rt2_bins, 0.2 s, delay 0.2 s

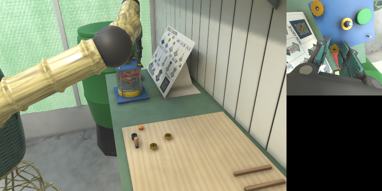R 752 173 191, 0 0 -100, -73 69 0, 32. Base. Camera 445 -900 555, 26 84 -47, 94 -33 -6

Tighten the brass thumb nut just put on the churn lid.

0 128 128 128 128 128 128 216 128 128 128
